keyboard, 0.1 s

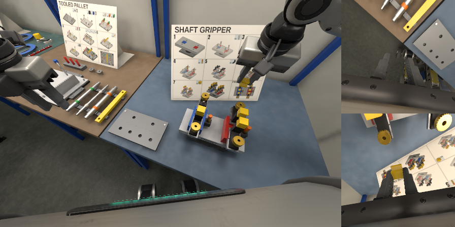R 238 238 303, 10 96 25, -93 0 36, 21. L -313 242 202, 0 100 0, 99 0 12, 36. Base. Head -6 54. Camera 429, 0 81 58, 100 0 0

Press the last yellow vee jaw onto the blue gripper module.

R> a22 r3 s10 x21
